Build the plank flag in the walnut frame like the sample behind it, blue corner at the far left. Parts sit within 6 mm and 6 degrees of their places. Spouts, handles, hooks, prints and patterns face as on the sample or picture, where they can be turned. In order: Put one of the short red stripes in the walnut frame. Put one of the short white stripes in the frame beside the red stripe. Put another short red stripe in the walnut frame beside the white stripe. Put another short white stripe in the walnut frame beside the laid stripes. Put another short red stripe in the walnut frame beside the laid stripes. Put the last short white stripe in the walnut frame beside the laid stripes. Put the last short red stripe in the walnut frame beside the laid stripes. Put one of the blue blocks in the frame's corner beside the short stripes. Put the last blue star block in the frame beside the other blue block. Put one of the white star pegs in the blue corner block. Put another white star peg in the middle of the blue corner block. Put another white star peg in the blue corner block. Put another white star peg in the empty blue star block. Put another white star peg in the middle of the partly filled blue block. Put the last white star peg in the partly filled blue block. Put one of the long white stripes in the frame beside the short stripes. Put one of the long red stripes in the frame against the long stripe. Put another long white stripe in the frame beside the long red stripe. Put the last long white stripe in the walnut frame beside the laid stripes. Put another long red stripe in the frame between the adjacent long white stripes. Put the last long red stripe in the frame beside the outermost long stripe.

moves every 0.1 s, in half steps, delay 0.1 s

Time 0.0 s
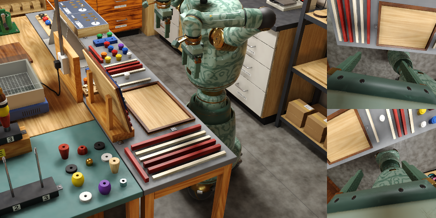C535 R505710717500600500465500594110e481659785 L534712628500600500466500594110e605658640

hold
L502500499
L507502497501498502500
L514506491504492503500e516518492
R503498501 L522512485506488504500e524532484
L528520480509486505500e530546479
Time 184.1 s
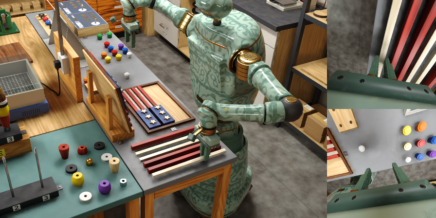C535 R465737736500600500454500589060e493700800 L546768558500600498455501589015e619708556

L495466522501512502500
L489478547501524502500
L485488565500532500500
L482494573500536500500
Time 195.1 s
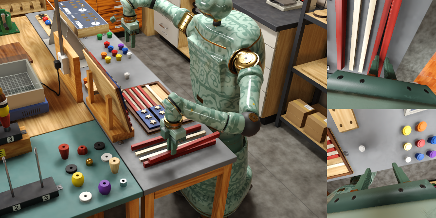C535 R465737736500600500454500589060e493700800 L513759556499600499554500416015e584726555

L505496575502464499500
L505498575502464499500
L506498577502464499500
L504498578504462498500
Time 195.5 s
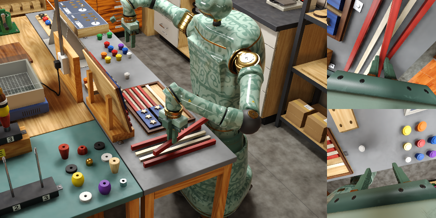C535 R465737736500600500454500589060e493700800 L514758572499600500574501433015e583722555

L504498578504462498500
L503498576502464499500
L503498576502464499500
L505498575502462499500
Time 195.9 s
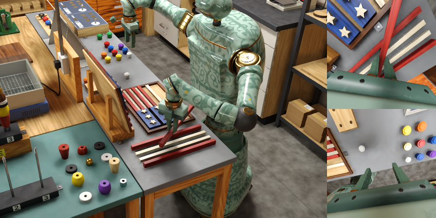C535 R465737736500600500454500589060e493700800 L515758589499600501589502455015e579720555

L505498575502464499500
L505498575502464499500
L504498578502462499500e458496514
L503498576502462499500
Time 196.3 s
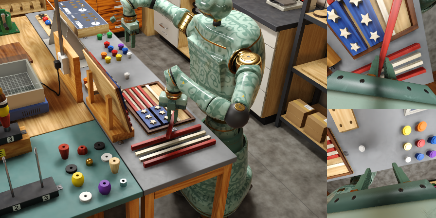C535 R465737736500600500454500589060e493700800 L516758605499600502598502482015e572717556

L503498576504464500500
L505498575503464501500
L506498577502464499500
L504498578502464499500
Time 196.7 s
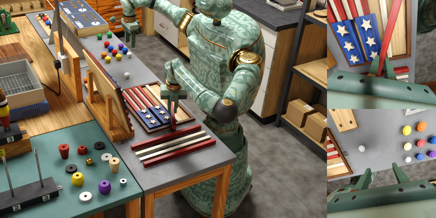C535 R465737736500600500454500589060e493700800 L517758621498600503600502509015e562715560

L503498576502462499500
L505498575503462501500
L505500571503466501500
L503506552503476501500
